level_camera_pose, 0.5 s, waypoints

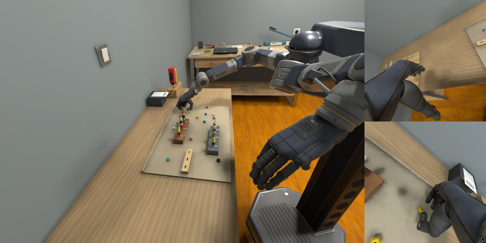R -27 573 1005, -1 100 -1, -98 0 20, 12, tips 17 28 106, 17 66 108, 6 43 74, -10 40 66, -21 39 60. L 189 314 260, 0 100 0, 99 0 15, 96, tips 15 12 123, 21 -106 124, 4 -106 125, -13 -107 122, -28 -104 102. Base. Camera 1402, -4 55 84, 100 8 0
R493643501499600499402500520012t500500500i500500500m500500500r500500500l500500500 L547578315500600500599500515096t500500500i500500500m500500500r500500500l500500500 B500500500

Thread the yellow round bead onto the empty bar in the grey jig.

R493649501500600499402500520013i500501501
